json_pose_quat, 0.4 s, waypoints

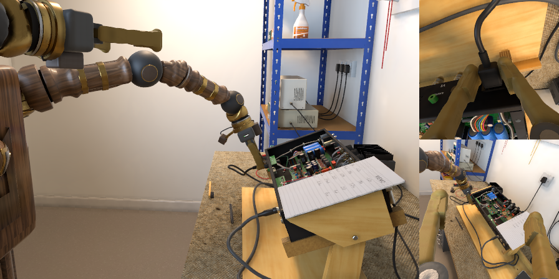R 390 39 497, 52 85 -7, 86 -52 1, 100. L 630 556 147, 44 -5 -90, 4 100 -4, 24. Camera 561 -491 478, -8 97 -24, 100 9 0
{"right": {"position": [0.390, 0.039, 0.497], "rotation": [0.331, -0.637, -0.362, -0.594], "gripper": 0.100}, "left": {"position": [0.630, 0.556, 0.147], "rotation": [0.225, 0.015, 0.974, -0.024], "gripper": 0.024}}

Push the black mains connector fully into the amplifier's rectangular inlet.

{"right": {"position": [0.392, 0.039, 0.496], "rotation": [0.330, -0.638, -0.362, -0.594]}, "left": {"position": [0.631, 0.556, 0.147], "rotation": [0.229, 0.013, 0.973, -0.024], "gripper": 0.000}}
